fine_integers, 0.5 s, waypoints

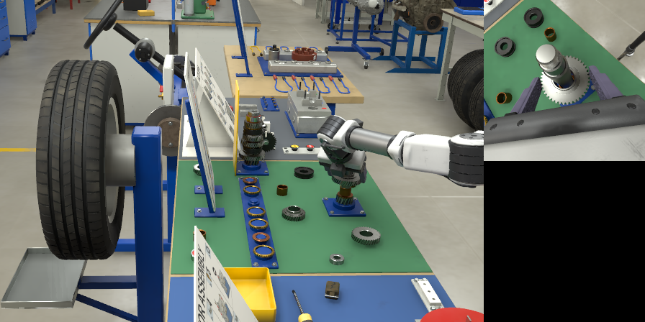R 617 -174 103, -34 -58 -74, -86 50 0, 79. Base. Camera 1024 1284 748, -8 -92 -38, -100 7 4
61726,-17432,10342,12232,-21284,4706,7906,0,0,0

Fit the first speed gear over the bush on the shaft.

61756,-17461,6937,12231,-21276,4720,6912,3,-1,0
